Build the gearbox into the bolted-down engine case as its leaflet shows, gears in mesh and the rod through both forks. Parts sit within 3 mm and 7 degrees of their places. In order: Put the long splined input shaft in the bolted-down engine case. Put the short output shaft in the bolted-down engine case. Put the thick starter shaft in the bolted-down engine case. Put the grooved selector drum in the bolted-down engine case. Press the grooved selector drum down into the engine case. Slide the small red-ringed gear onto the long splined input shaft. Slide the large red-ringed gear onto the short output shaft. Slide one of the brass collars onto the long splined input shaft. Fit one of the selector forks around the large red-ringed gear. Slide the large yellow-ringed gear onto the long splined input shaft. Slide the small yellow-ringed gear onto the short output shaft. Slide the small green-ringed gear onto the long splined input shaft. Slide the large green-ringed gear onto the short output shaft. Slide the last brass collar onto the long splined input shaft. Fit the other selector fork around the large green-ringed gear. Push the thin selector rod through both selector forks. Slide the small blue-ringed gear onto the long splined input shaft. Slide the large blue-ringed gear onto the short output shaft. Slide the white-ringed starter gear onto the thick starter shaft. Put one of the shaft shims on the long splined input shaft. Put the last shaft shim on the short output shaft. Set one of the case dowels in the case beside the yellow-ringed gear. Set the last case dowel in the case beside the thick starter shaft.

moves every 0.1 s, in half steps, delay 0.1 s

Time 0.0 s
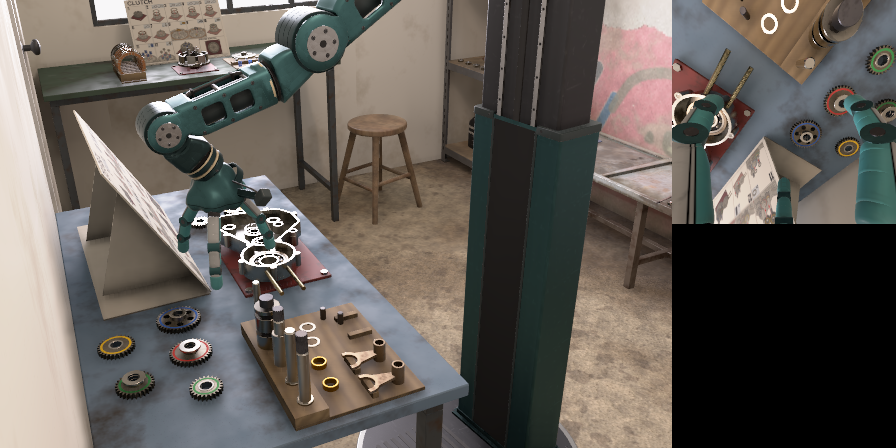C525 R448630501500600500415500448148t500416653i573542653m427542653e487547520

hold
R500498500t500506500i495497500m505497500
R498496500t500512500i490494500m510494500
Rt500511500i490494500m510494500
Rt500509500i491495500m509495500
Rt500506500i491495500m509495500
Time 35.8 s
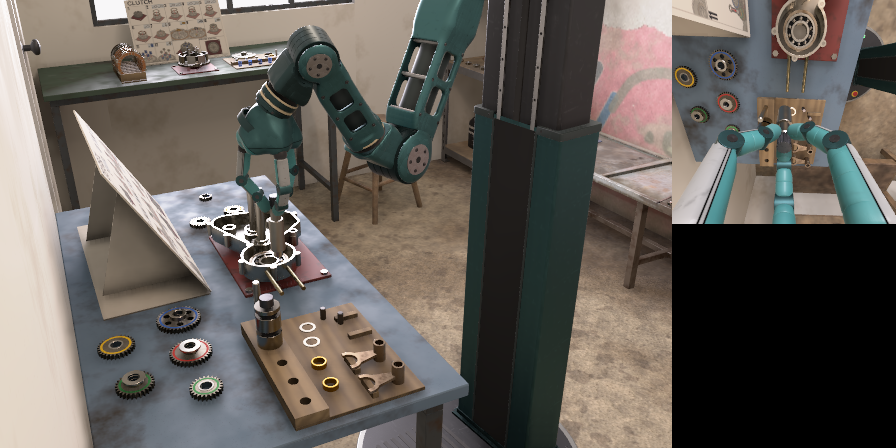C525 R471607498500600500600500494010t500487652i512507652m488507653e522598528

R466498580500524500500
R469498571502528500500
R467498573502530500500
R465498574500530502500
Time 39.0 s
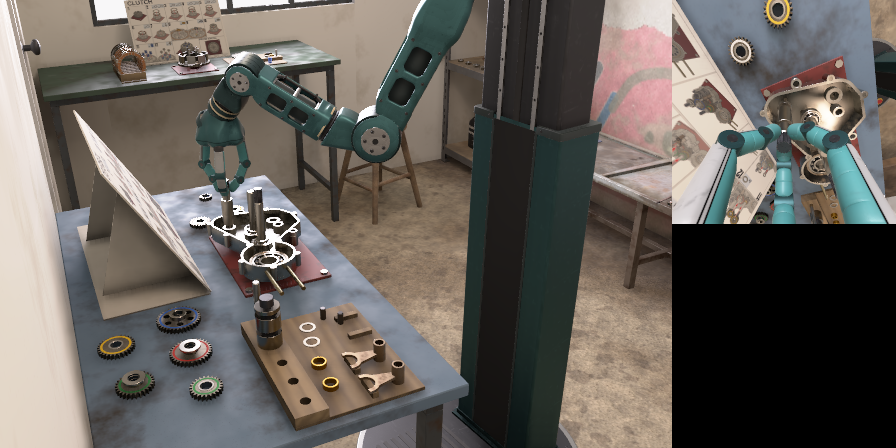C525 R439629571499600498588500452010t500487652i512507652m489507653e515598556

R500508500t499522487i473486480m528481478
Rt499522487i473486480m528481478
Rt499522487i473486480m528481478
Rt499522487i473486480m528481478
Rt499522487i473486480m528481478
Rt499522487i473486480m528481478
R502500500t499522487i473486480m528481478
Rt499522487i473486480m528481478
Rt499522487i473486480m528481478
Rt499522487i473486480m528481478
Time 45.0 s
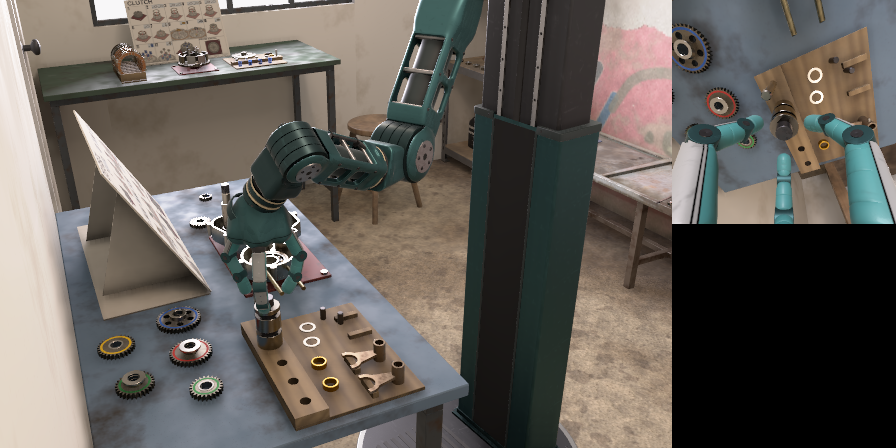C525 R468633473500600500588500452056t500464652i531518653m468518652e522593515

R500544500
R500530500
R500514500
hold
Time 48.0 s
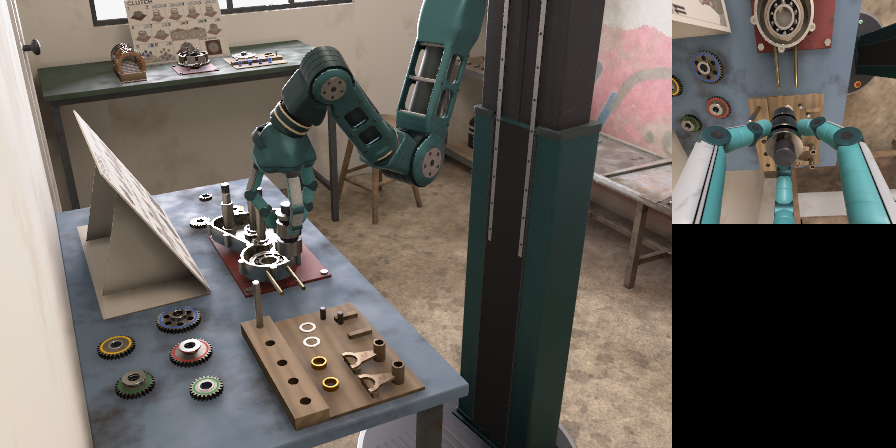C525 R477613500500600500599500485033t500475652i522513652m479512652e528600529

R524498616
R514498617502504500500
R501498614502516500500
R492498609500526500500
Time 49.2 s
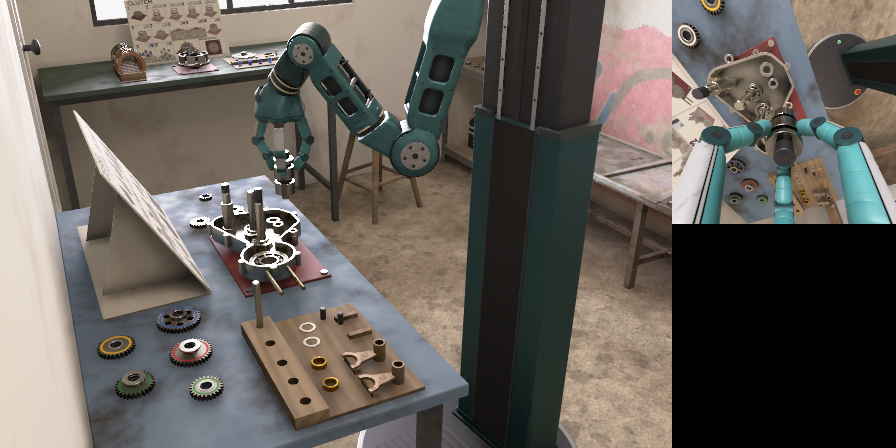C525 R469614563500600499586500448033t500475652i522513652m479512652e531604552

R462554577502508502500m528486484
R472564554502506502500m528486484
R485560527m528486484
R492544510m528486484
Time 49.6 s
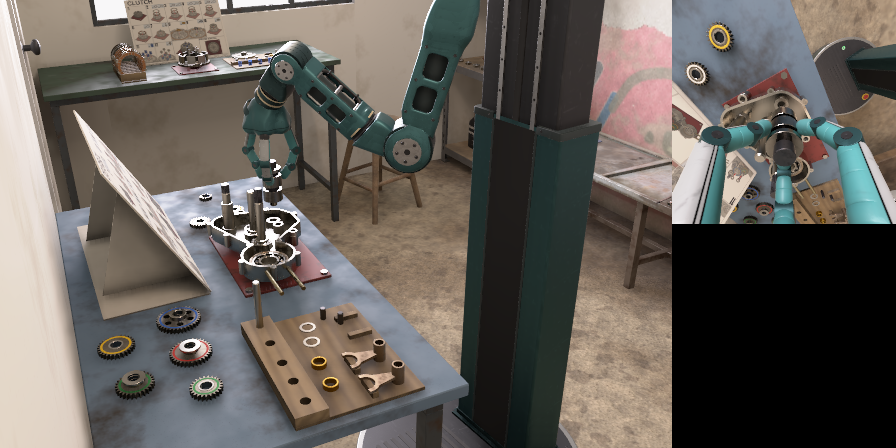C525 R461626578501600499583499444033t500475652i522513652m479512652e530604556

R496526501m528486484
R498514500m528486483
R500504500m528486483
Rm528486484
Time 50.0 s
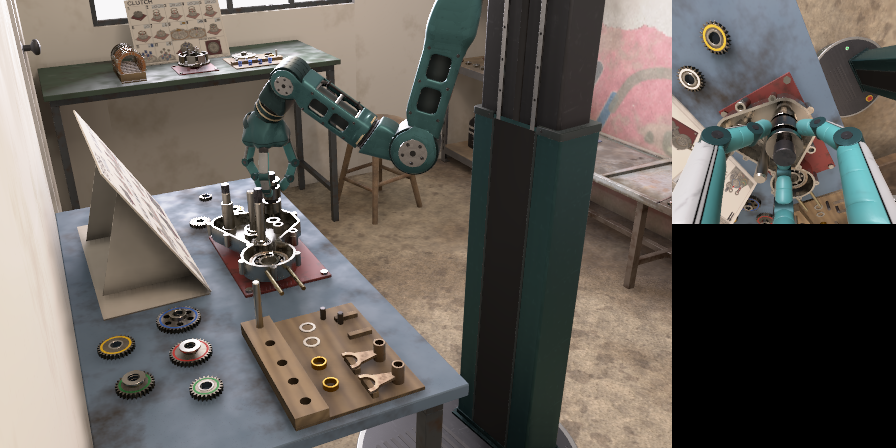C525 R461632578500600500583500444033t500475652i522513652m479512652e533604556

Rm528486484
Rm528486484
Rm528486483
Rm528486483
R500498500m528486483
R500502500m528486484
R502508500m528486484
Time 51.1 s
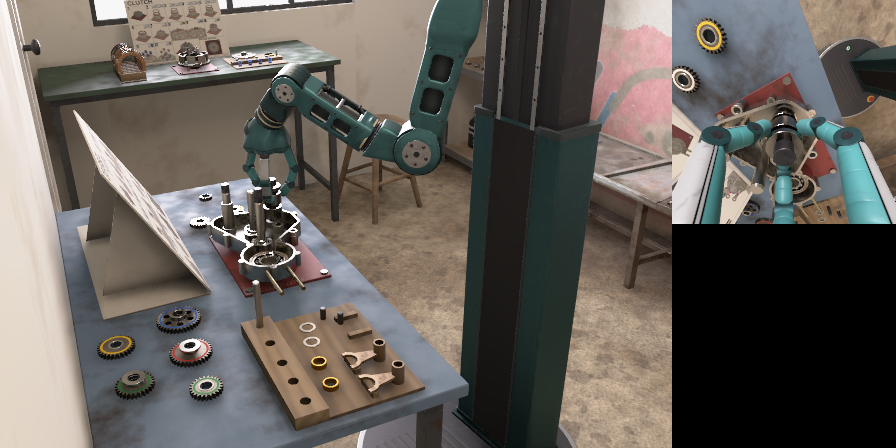C525 R461635578500600500583500444033t500475652i522513652m479512651e534605556

R500510500i470484482m528487484
R500502500i470484482m528487484
Rt500521490i470484482m529487484
Ri470484482m529487484
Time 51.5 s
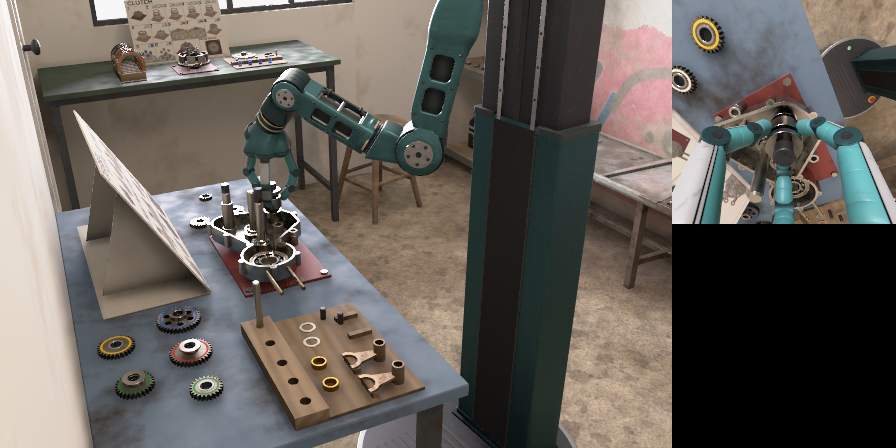C525 R461637578500600500583500444033t500475652i522513652m479512651e535605555

R500502500t500516493i477487488m522490489
Rt500506498i492495497m508496497
Rt500499500i501500500m499500500
Rt500499500
Rt500499500i501501500m499501500
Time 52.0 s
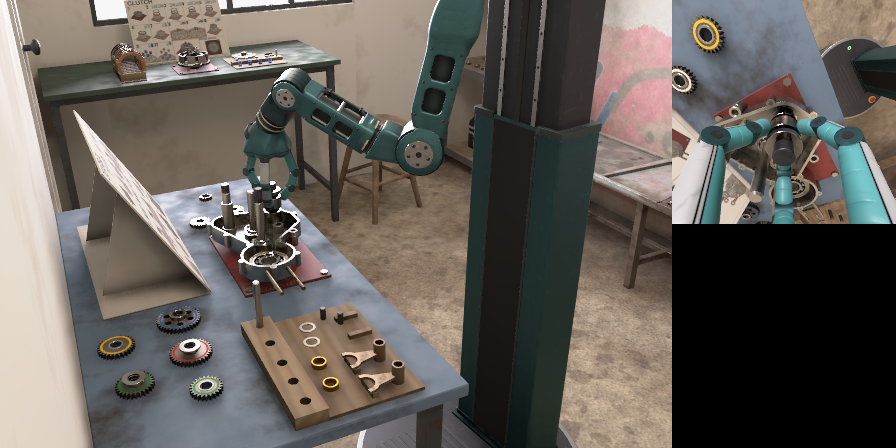C525 R461637578500600500583500444037t500473652i523513652m477513652e535605556

Rt500498500i501501500m499501500
Rt500496500i503502500m497502500
hold
Ri503502500
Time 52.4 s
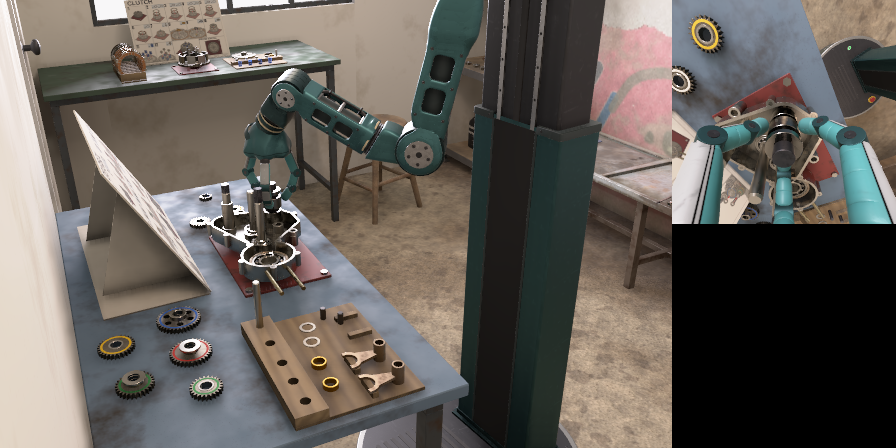C525 R461637578500600500583500444042t500470652i525515652m475514652e535605555

Rm498501500
R500496500
R500482500t500499500
R500464500
R500446500
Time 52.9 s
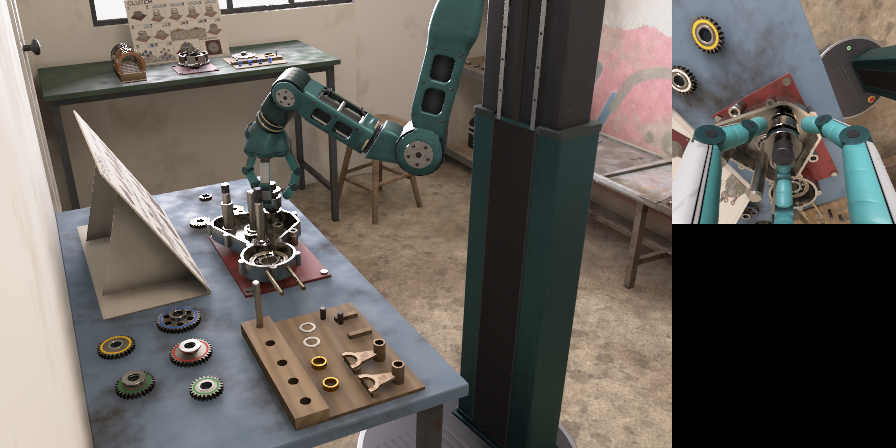C525 R461636578500600500583500444047t500468652i528516652m473516652e535605556

R500438500
R500450500
R500474500
R500502500
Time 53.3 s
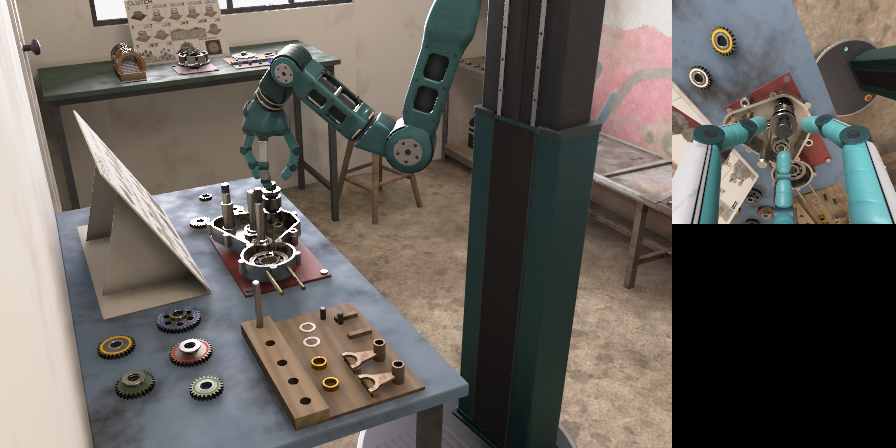C525 R461625578499600500583500444047t500468652i528516652m473516652e530604557

R500518500
R502518500
hold
hold
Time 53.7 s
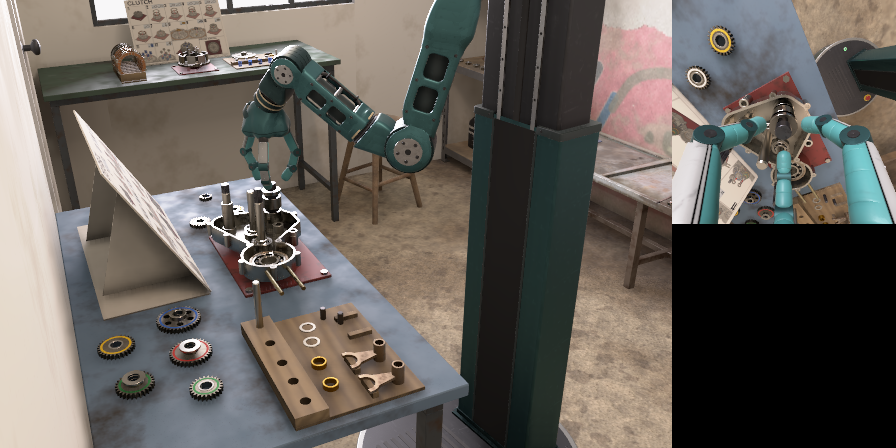C525 R461627578500600500583500444047t500468652i528516652m473516652e530604556

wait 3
B500500499
B500500498
B500500497
B500500496
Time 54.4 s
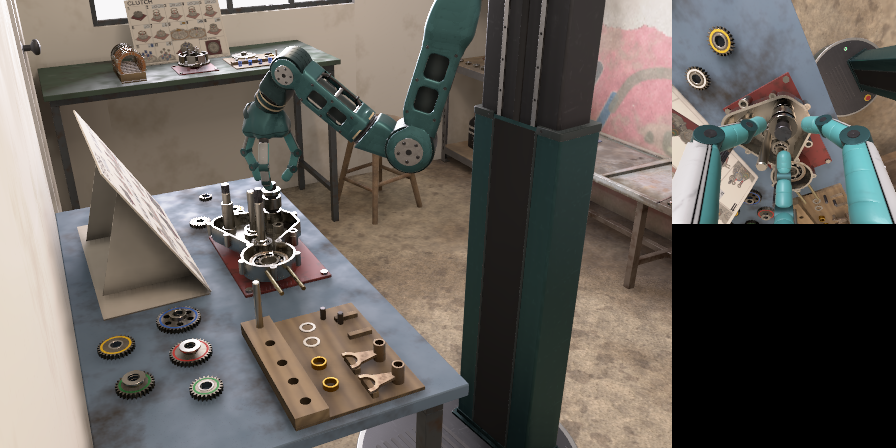C525 R461627578500600500582500443047t500468652i528516652m473516652e531604557

B500500495
B500500495
B500500495
B500500494
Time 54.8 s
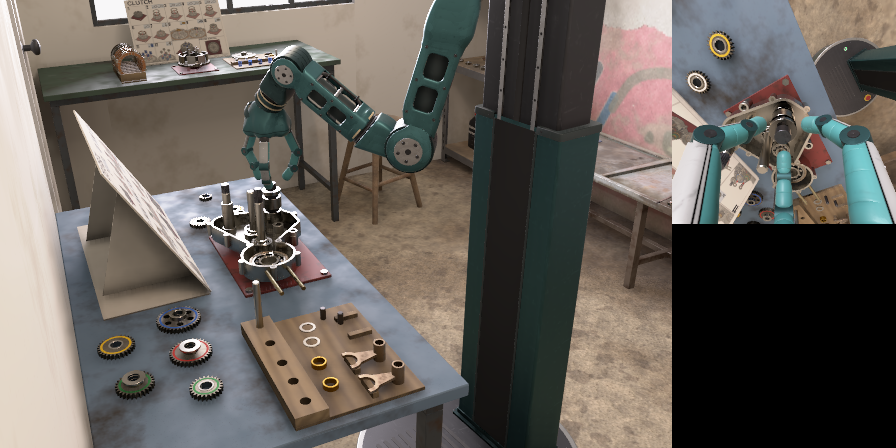C525 R461627580500600500582500442047t500468652i528516652m473516652e531604557

B500500493
B500500493
B500500493
B500500493
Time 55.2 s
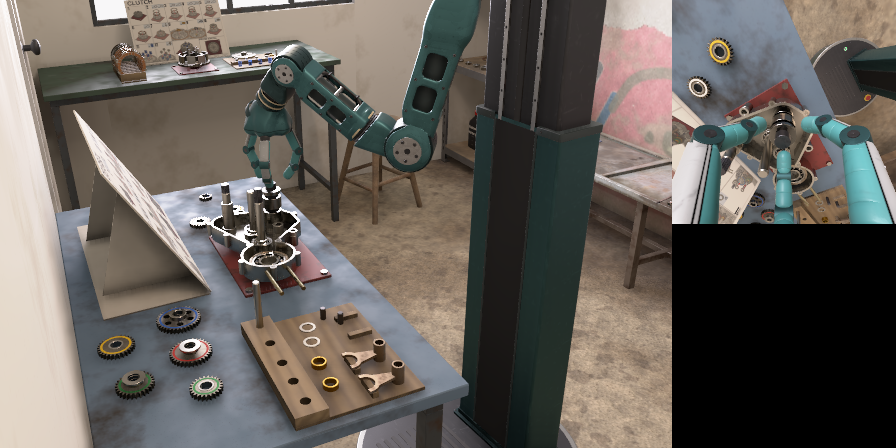C525 R462627582500600500581500441047t500468652i528516652m473516652e530604558

B500500492
B500500492
B500500491
B500500491
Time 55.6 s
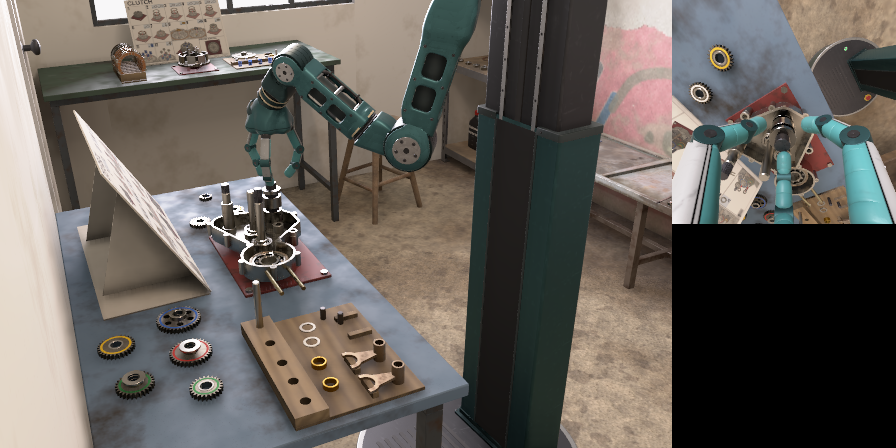C525 R462627584500600500579500439048t500468652i528516652m471516652e530604558

Rm501500501 B500500490
B500500491
B500500491
Rm505497499 B500500491
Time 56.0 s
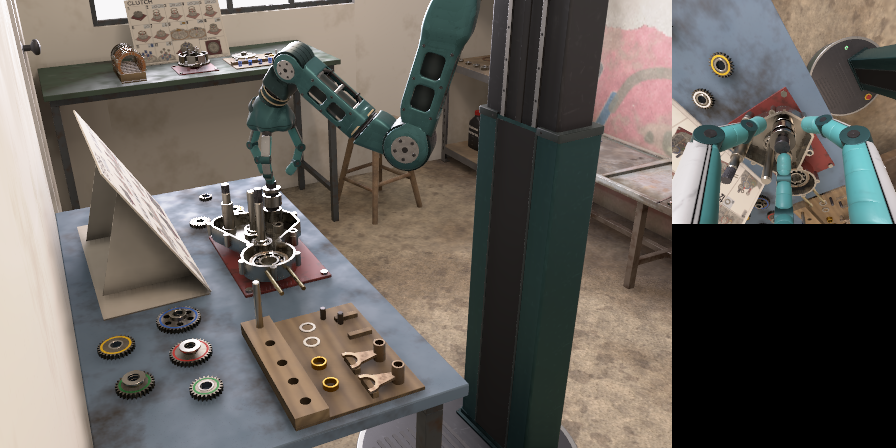C525 R463626586499600499578500437051t500468652i528516652m468519653e530604560

Rm507496499 B500500490
Rm509495499 B500500490
Rm512493498 B500500490
Rm515491497 B500500490
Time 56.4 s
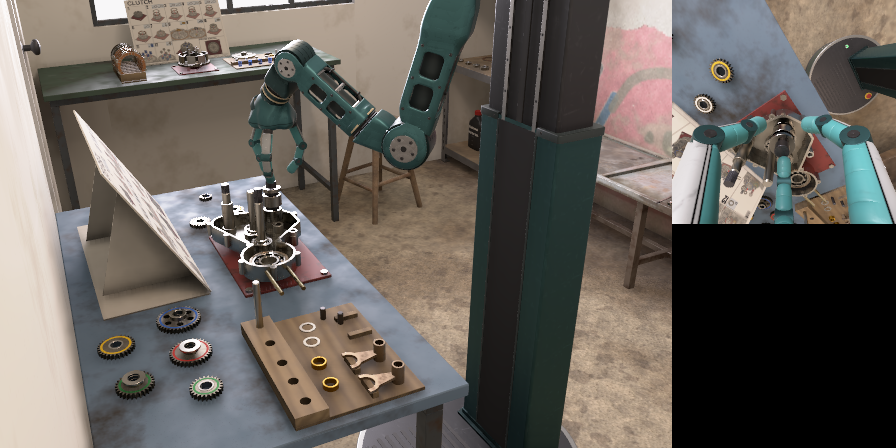C525 R463626589499600498576500435055t500468652i528516652m462522654e530604561

Rm519489496 B500500491
Rm522487495 B500500491
Rm526485494 B500500491
Rm530483492 B500500491
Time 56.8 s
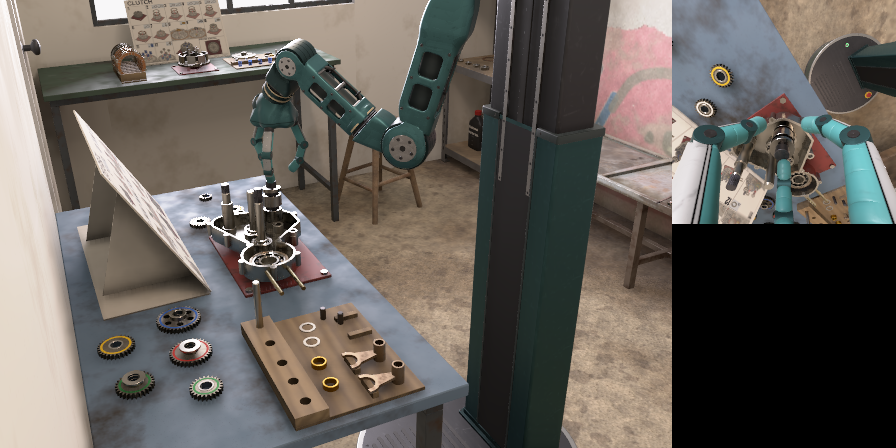C525 R464626590499600498575499434059t500468652i528516652m457525655e530604562

Rm534480491 B500500492
Rm538478489 B500500492
Rm541476487 B500500493
Rm545474484 B500500493
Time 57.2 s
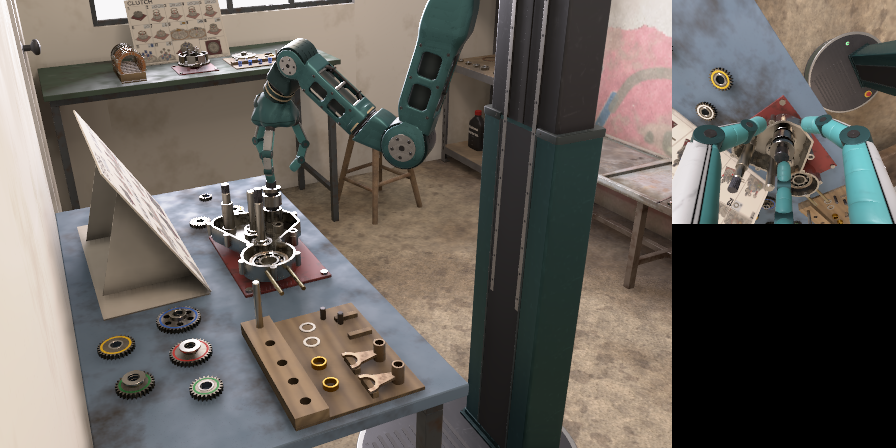C525 R464626592499600497574499432062t500468652i528516652m453527655e530604562

Rm548472482 B500500494
Rm551471479 B500500494
Rm552470479 B500500495
B500500495
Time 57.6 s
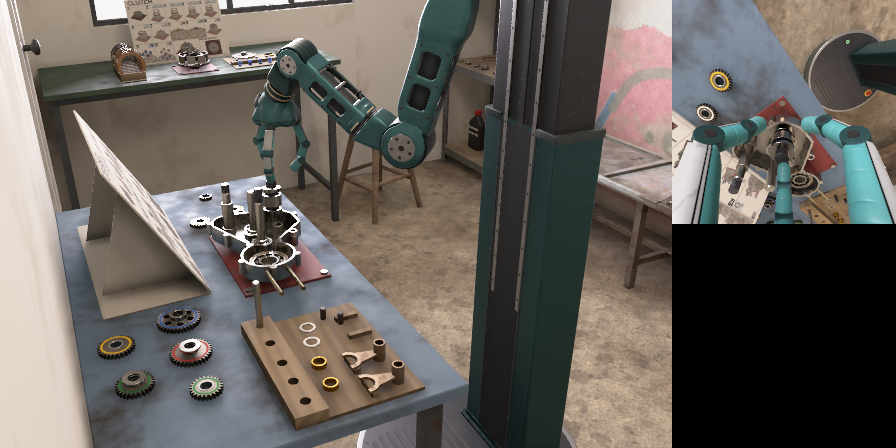C525 R464626592499600496573498431063t500468652i528516652m452528655e530604563

B500500496
B500500496
hold
hold
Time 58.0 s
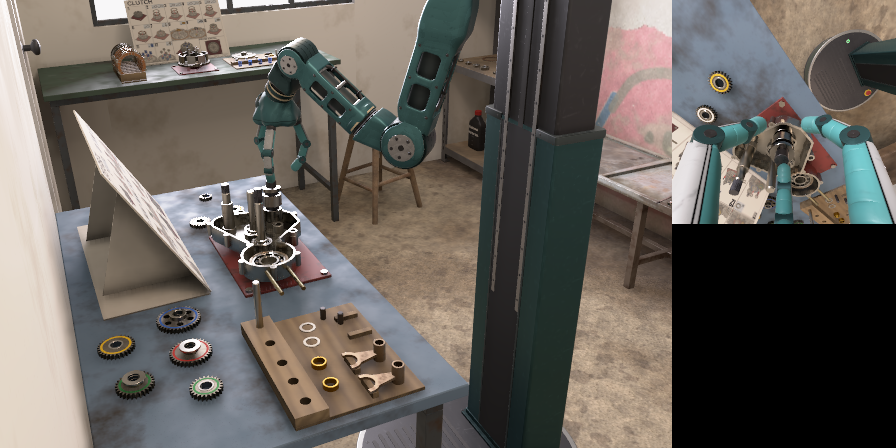C525 R465626593499600496572498431065t500468652i528516652m450529655e530604563

B500500499
B500500497
B500500491
B500500483
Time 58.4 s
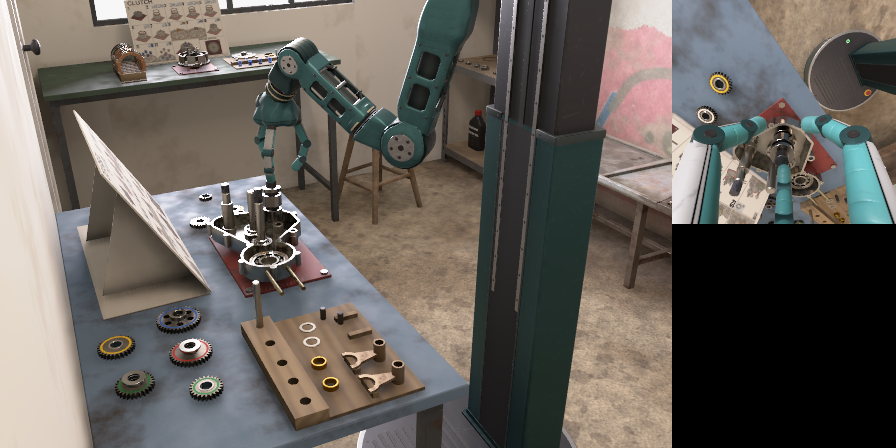C525 R465626593499600496572498431066t500468652i528516652m448530655e530604563

B500500474
B500500466
R506500544 B501500458
R507496549 B501500450
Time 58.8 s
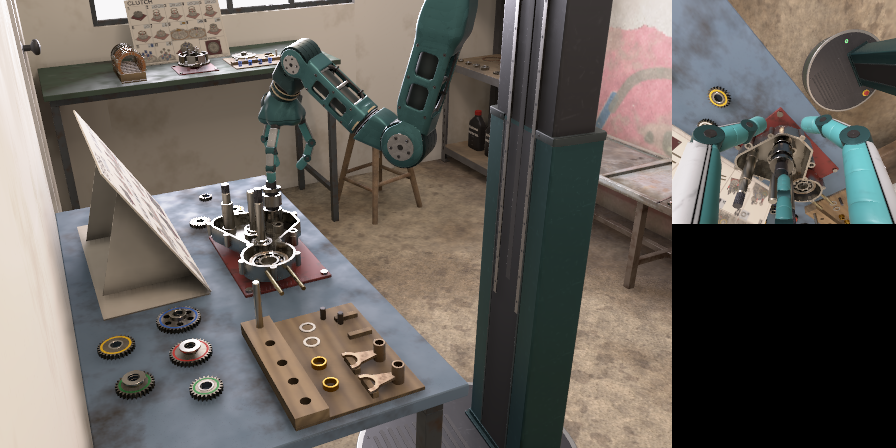C525 R468627599500600496568497426081t500468652i528516652m429541652e530604565

B500500443
Rm499501501 B500500439
Rm477513513 B501500434
Rm474515513 B501500429
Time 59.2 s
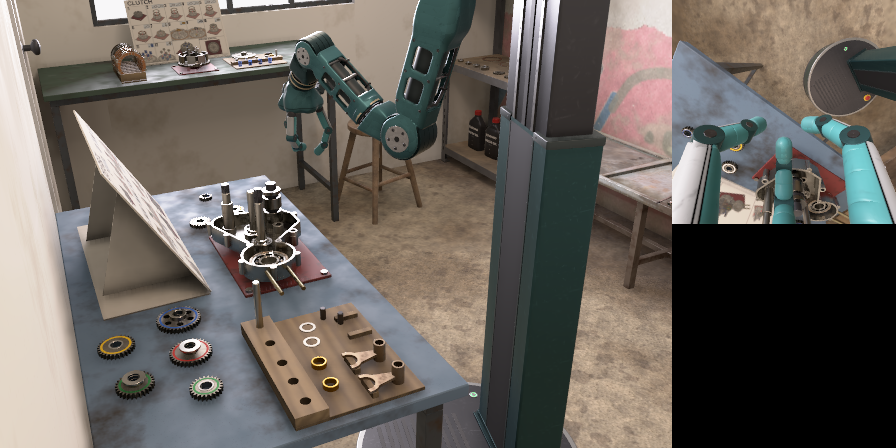C525 R477627623500600499552499414031t500468652i528516652m494504643e531604572

R499500494m484509506 B501500424
B501500420
B501500417
B501500414
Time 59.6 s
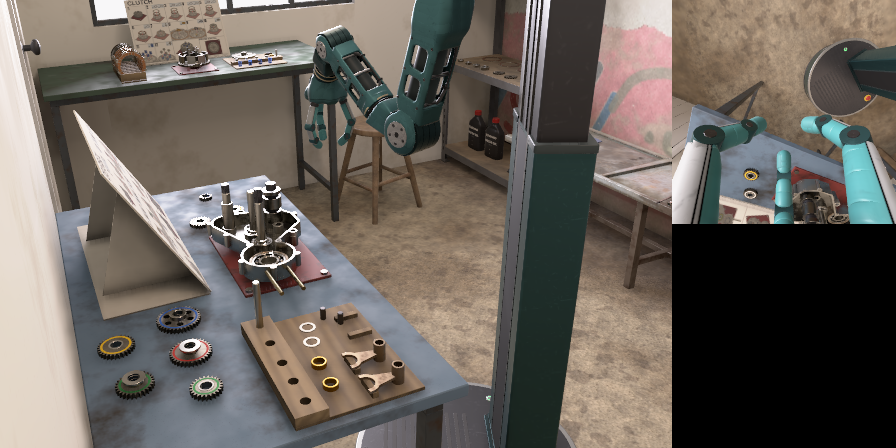C525 R492627640500600500531500405047t500468652i528516652m473516652e533604579

B501500413
B500500412
B500500412
B501500412
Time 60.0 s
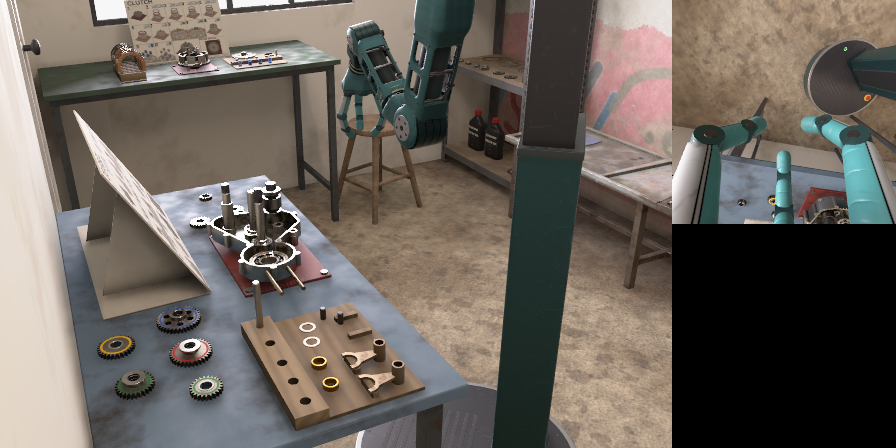C525 R513627656500600500507500400047t500468652i528516652m473516652e538604587

B501500414
B501500416
B500500420
B501500424
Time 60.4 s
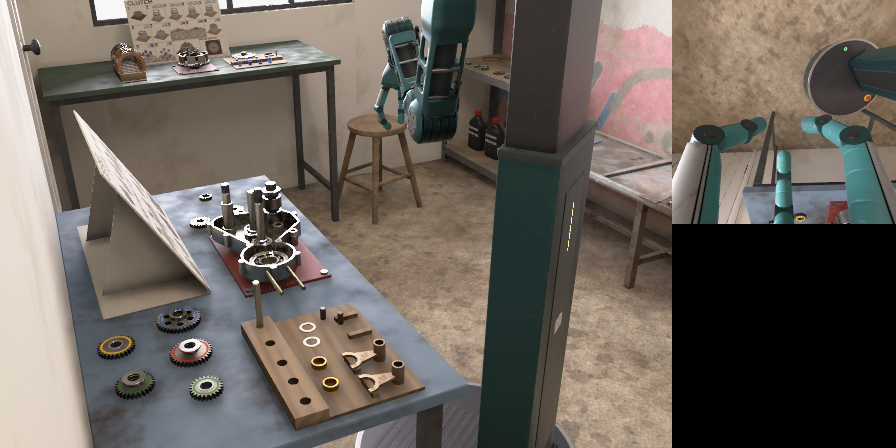C525 R537627667500600500482500402047t500468652i528516652m473516652e545604593

B500500428
B501500433
B500500439
B501500445
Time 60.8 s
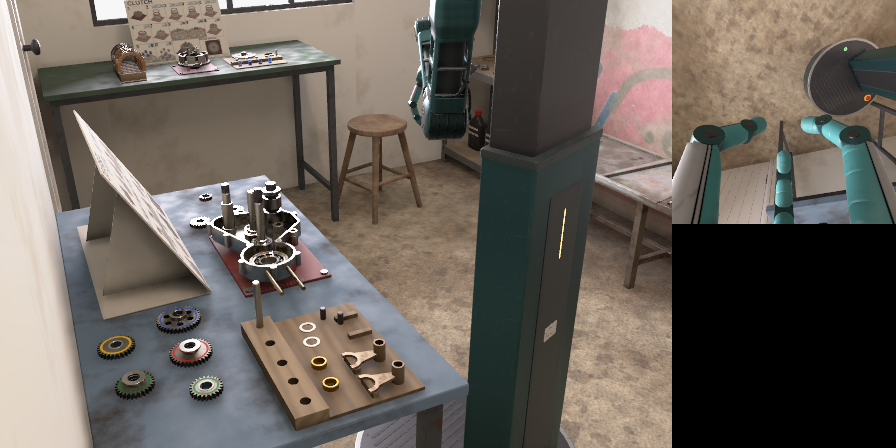C525 R559627670500600500463500407047t500468652i528516652m473516652e552604597

B500500452
B500500460
B500500467
R498500500 B501500475
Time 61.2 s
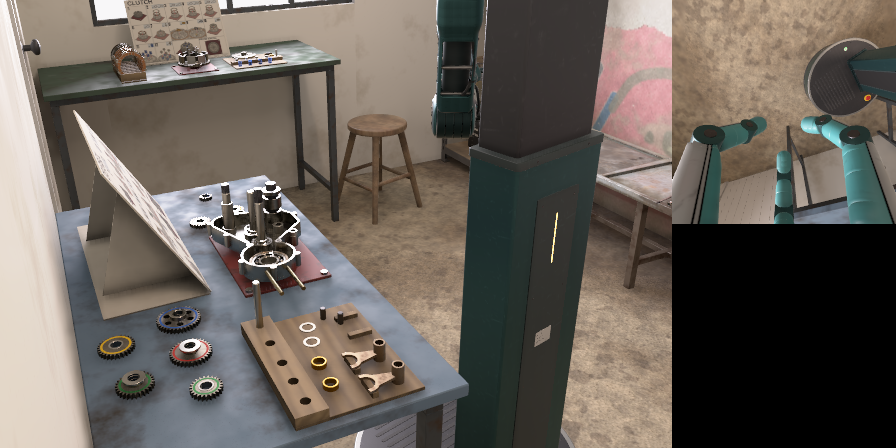C525 R572627671500600500452500412047t500468652i528516652m473516652e557604599

B501500483
R496500501 B500500491
B501500500
B505500511
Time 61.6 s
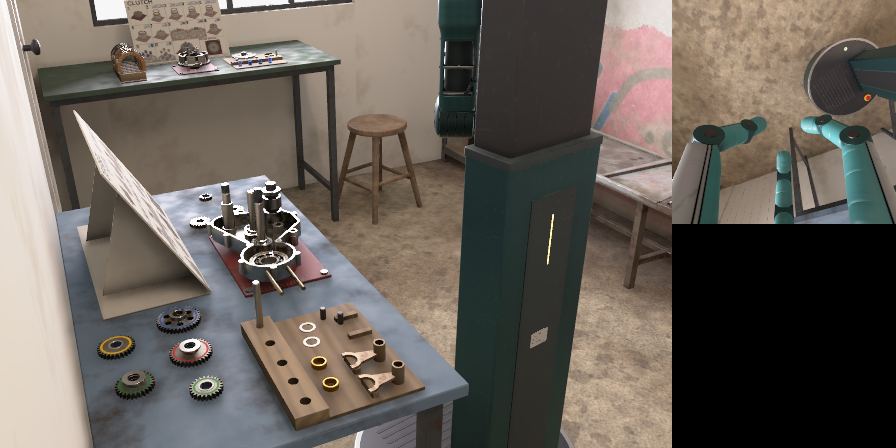C525 R577627670500600500447500415047t500468652i528516652m473516652e558604600

B511500524
B517501536
B523501547
R494502503 B528501555
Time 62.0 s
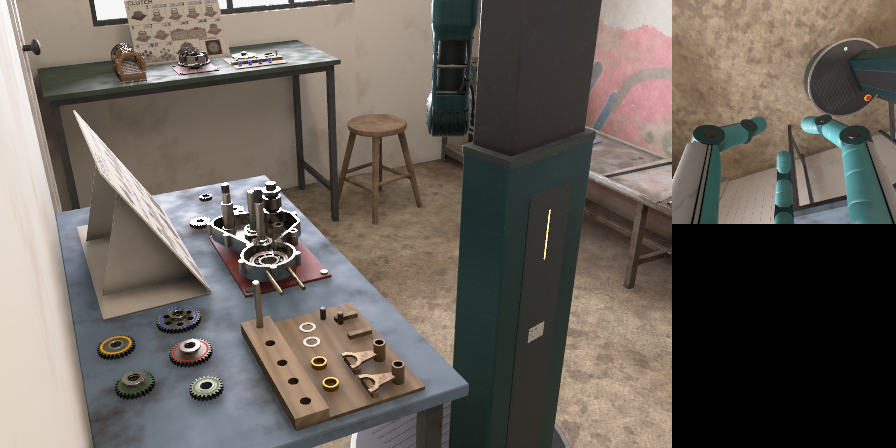C525 R569627674500600500452500412047t500468652i528516652m473516652e554604603

R496500501 B532502563
B535502572
B538503577
B540503580
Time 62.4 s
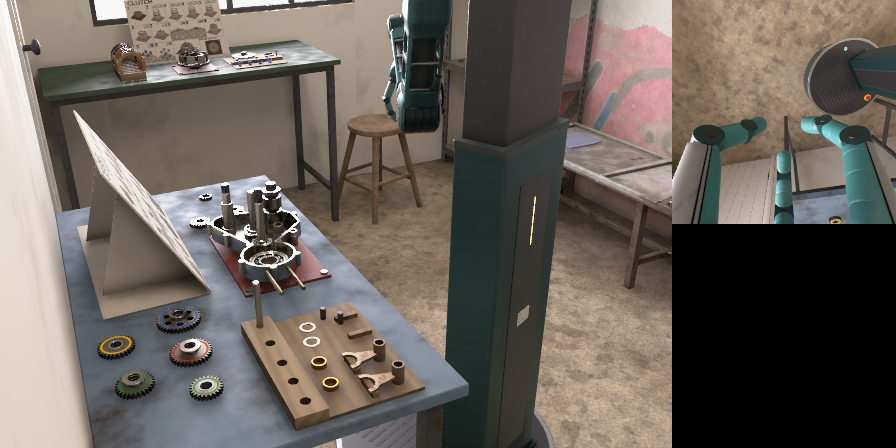C525 R537627683500600500471500404047t500468652i528516652m473516652e539604610

R496500501 B541503582
B541503582
B540503581
B539503578
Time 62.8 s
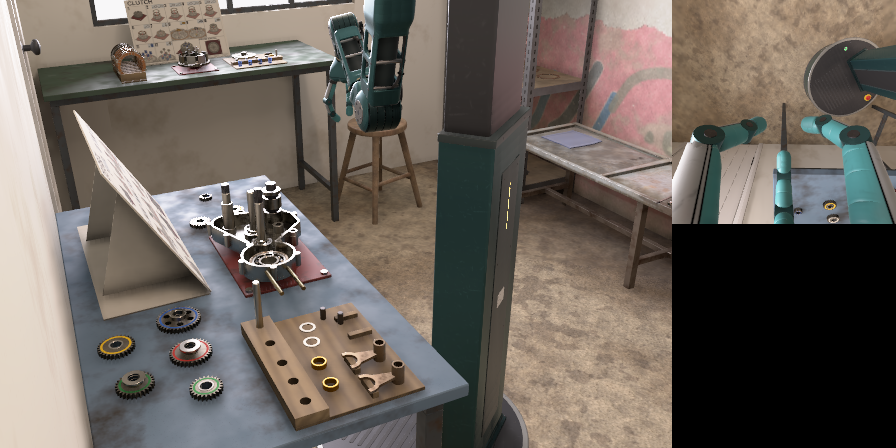C525 R497627686500600500494500400047t500468652i528516652m473516652e518604615

B537503573
B533502566
B529502558
B525502549
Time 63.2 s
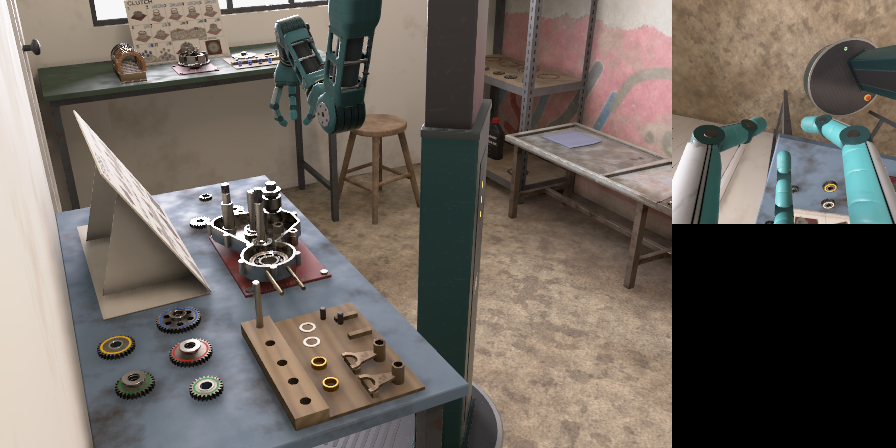C525 R464627681500600500515500401047t500468652i528516652m473516652e498604615

R504498499 B520501539
B514501527
R504500501 B508501516
hold
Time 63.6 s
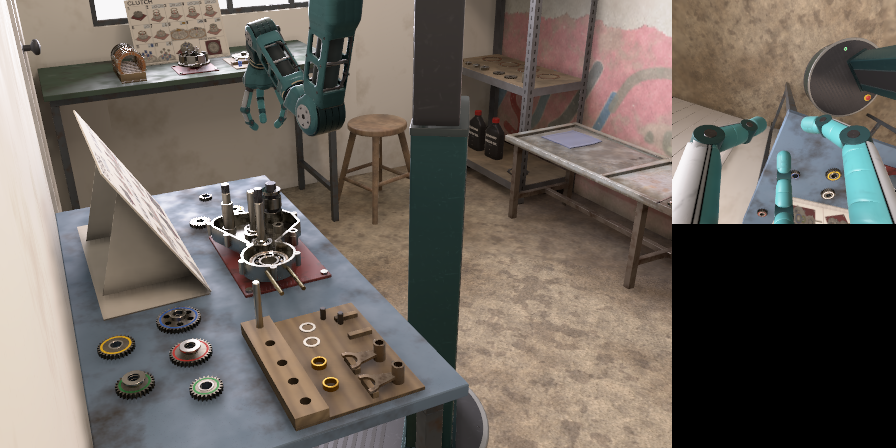C525 R449627676500600500524500403047t500468652i528516652m473516652e487604614

hold
R504498499
hold
hold
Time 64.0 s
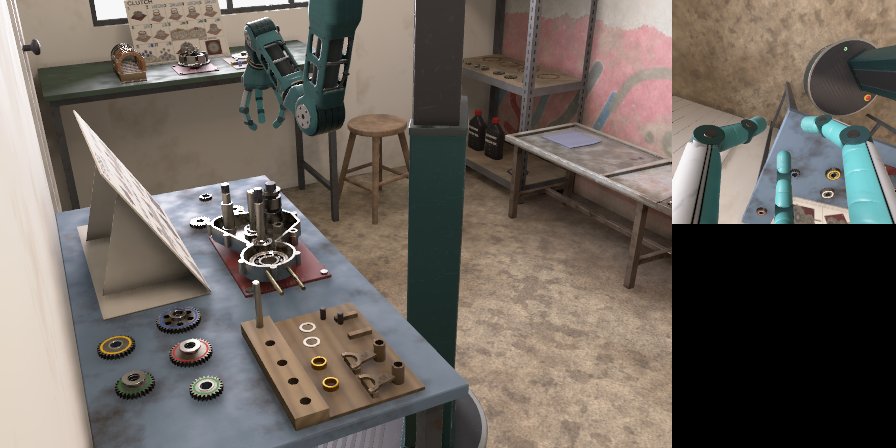C525 R448627675500600500525500403047t500468652i528516652m473516652e486604613

hold
hold
hold
R491490496500498500500t500498500i502501500m498501500 B500500500
